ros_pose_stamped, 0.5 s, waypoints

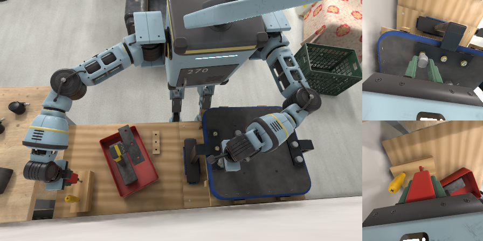R 445 -665 921, 0 1 -100, -100 10 0, 42. L 493 -9 1032, 0 -1 -100, -99 10 -1, 27. Base. Camera 623 -268 1836, -38 13 -91, 16 98 7
right_pose: {position: {x: 0.4452, y: -0.6650, z: 0.9210}, orientation: {x: -0.672, y: 0.741, z: 0.002, w: 0.002}}
right_gripper: {position: 0.0418}
left_pose: {position: {x: 0.4932, y: -0.0089, z: 1.0324}, orientation: {x: 0.669, y: -0.743, z: 0.004, w: 0.001}}
left_gripper: {position: 0.0269}
base: {forward: 0.0000, left: 0.0000, turn_left: 0.000}

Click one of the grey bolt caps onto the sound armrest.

right_pose: {position: {x: 0.4439, y: -0.6647, z: 0.8820}, orientation: {x: -0.676, y: 0.737, z: 0.000, w: 0.000}}
right_gripper: {position: 0.0718}
left_pose: {position: {x: 0.4940, y: -0.0079, z: 1.0017}, orientation: {x: 0.668, y: -0.744, z: 0.003, w: -0.002}}
left_gripper: {position: 0.0001}
base: {forward: 0.0000, left: -0.0001, turn_left: 0.000}
